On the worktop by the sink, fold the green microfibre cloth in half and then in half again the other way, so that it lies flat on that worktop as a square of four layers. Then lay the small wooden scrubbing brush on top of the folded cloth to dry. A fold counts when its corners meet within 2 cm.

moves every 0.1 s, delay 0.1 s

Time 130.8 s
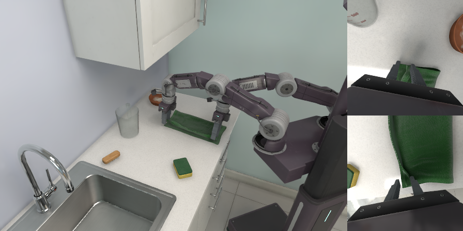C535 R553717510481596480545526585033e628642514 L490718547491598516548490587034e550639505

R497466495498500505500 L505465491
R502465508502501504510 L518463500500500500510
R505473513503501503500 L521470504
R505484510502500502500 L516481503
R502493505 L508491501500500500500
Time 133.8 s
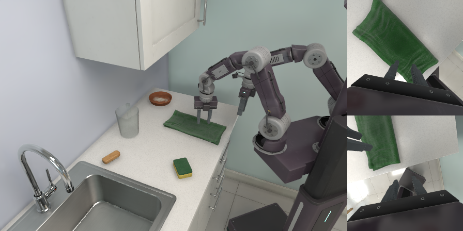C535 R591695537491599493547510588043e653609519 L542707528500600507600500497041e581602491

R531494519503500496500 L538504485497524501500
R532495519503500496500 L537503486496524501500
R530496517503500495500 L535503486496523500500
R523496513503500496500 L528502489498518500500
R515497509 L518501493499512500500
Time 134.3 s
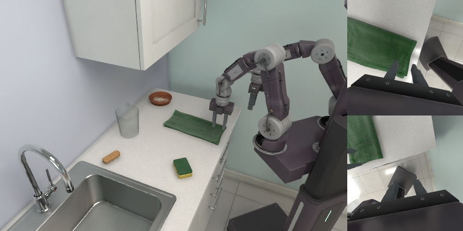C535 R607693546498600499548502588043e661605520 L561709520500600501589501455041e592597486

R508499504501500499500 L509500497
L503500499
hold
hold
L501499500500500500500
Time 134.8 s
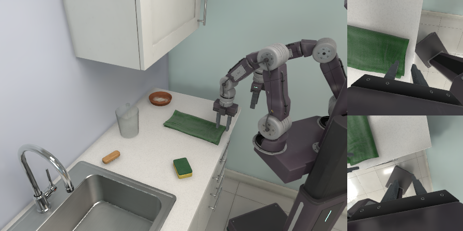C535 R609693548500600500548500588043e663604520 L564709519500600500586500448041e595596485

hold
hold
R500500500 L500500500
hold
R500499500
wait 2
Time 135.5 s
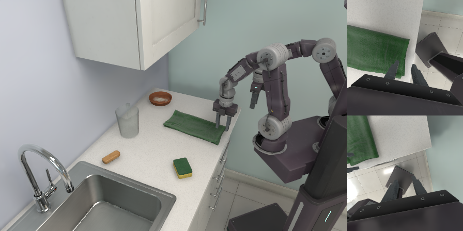C535 R609693548500600500548500588043e663604520 L564710519500600500586500448041e594596485

L499504503
L497509506500499500500
R501500500 L495515508
L495519508500498500500
L497520506
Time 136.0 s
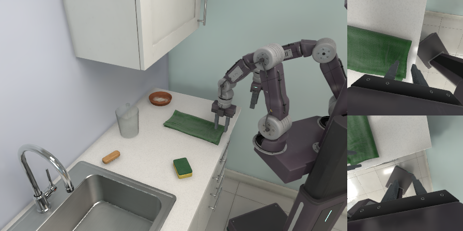C535 R609693548500600500548500588043e663604520 L562713521500600500586500449041e591598489

L499518503
L501515500
L501512499500500501491
L501506500
L501502500500500500483
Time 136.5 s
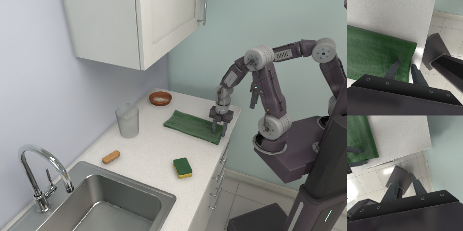C535 R609693548500600500548500588043e663604520 L561723523500600500587500450041e585602496

L500503500
L500502500500500499492
L499502500
L500502499499500500493
L500502499
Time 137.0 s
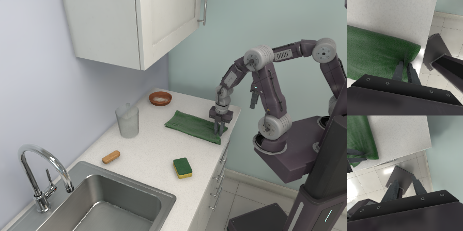C535 R609693548500600500548500588043e663604520 L561723523500600501587501450016e585602496

L500502499500500499495
L500502499500500499495
L500502500
hold
hold
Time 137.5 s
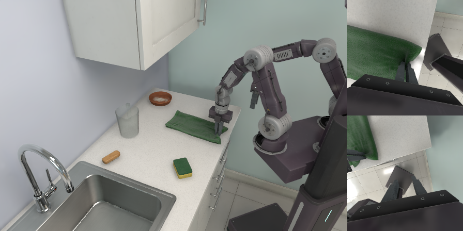C535 R609693548499600500548500588043e663604520 L560723524500600501587501450007e585602496

hold
L497497501
L494489503
L489478506
L487469508
L484464510
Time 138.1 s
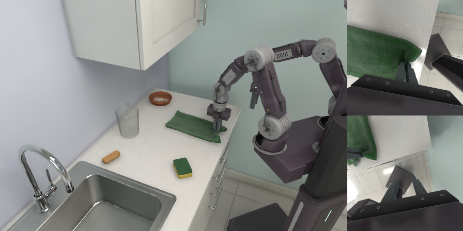C535 R609693548500600500548500588043e663604520 L557718525500600500587500450007e586601494

L482463511
L480464512
L479466512
L478467513
L479470512
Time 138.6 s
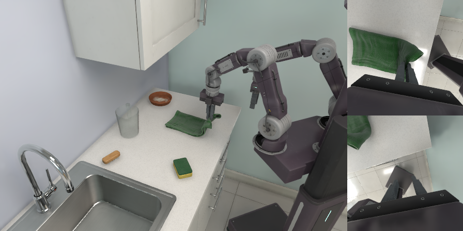C535 R609693548500600500548500588043e663604520 L547700531500600500587500450007e586600492

L484477510
L490484506
L496491503
hold
hold
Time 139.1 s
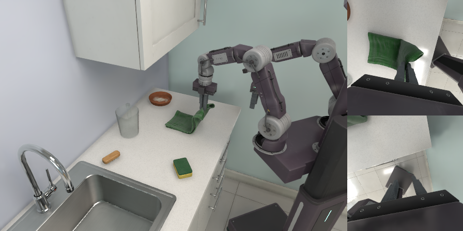C535 R609693548500600500548500588043e663604520 L539689536500600500587500450007e583602493

hold
hold
hold
hold
hold
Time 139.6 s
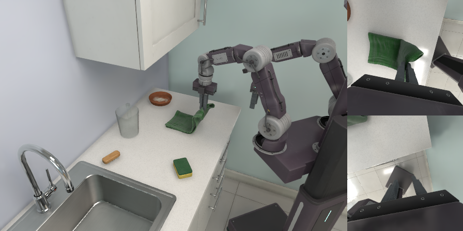C535 R609693548500600500548500588043e663604520 L539689536500600500587500450007e583602493

L495501503
L487504508500499500500
L476511514
L468518519
L465525520
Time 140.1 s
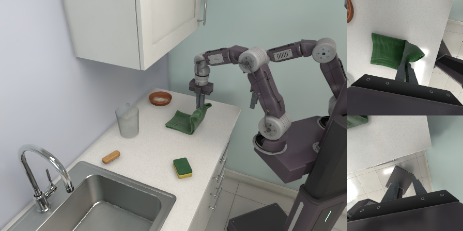C535 R609693548499600500548500588043e663604520 L533692539500600500587500451007e578606498

L466529520
L468532518
L472533516
L478529513
L484524510
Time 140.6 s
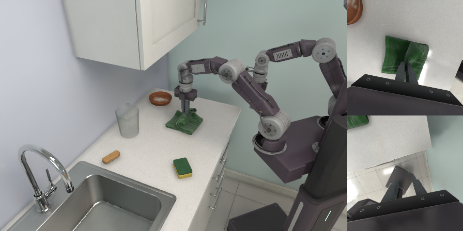C535 R609693548499600500548500588043e663604520 L516708549501600500587499451007e562624509

L490519506
L493514504
L497507502
hold
hold
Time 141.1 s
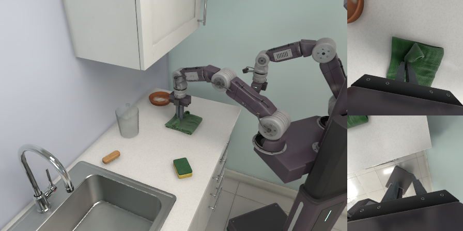C535 R609693548500600500548500588043e663604520 L510718552501600500587500451007e557635512

hold
hold
L500498500500500500540
L501497500500500500540
L501497499500500500537
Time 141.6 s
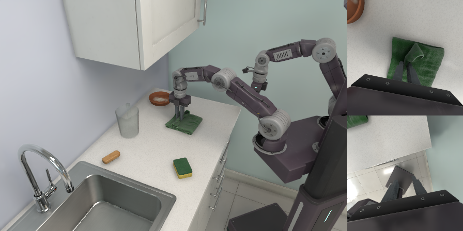C535 R609693548500600500548500588043e663604520 L510717552500600500587500451030e557635512

L500497500500500501500
L493497503502500503500
L486497508504500504500
L482497510504500505500
L483498510504500505500
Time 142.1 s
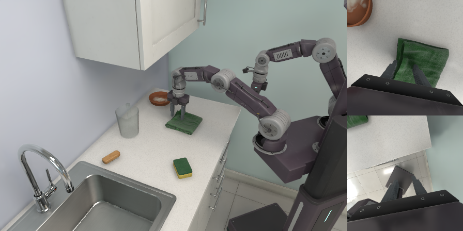C535 R609693548500600500548500588043e663604520 L505716555496600503587505451052e557636512

L490498506503500504500
hold
hold
hold
L501494500
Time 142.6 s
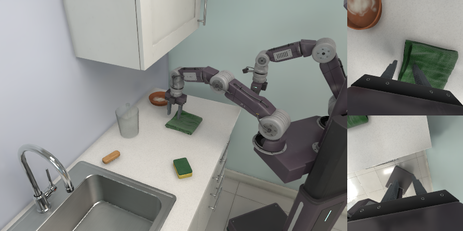C535 R609693548500600500548500588043e663604520 L501716557492599506587510451052e556638513

L500487500501500501500
L499477497501500502500
L499469494501500502508
L497466490501500502500
L495468487501500502510
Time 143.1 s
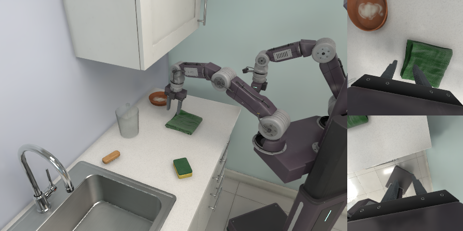C535 R609693548500600500548500588043e663604520 L500706556490599508586513451052e557633511

L496476488
L498485492
L500493496
hold
hold
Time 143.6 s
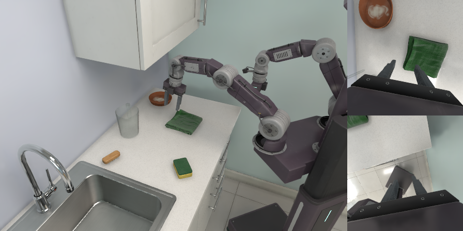C535 R609693548500600500548500588043e663604520 L498697552488599509586514452062e558629508

hold
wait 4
L505503501500500499497
L509509504500500498489
L515518510500500495500
L520525515500500493493
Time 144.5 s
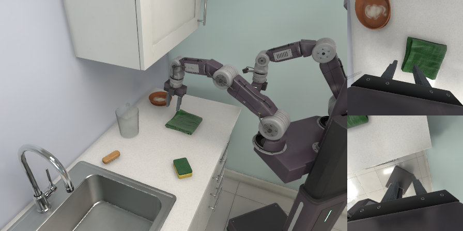C535 R609693548500600500548500588043e663604520 L501700553491599508587512452051e558629508

L520529515499500493500
L517528513499500494500
L511525508500500496500
L505522503
L502518500
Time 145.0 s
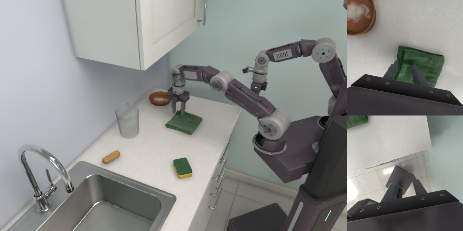C535 R609693548500600500548500588043e663604520 L508715560501600507587502452044e556639514

L501514500500500500491
L502508499
L503502499500500501490
L504499498501500501491
L506499497500500500490
